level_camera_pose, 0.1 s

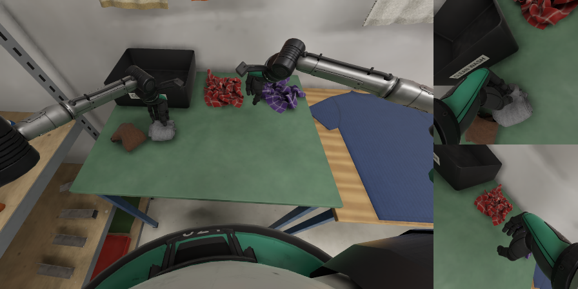R 128 409 485, 0 100 1, -20 -1 98, 34, tips 15 22 124, 21 72 125, 4 71 125, -12 72 121, -27 74 109. L -204 517 467, 4 95 -31, 12 -31 -94, 2, tips 15 -34 126, 23 -51 126, 3 -51 126, -13 -47 122, -28 -49 109. Base. Head -9 54. Camera 1423, 0 83 56, 100 0 0
R532602371500600501480499598034t500500500i500500500m500500500r500500500l500500500 L449629367504595469512469406002t500500500i500500500m500500500r500500500l500500500 B500500500 E500500

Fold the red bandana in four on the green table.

Ri500501500 L449629367504595469512469406000t501487495i498504498m501500498r500494500l498494501
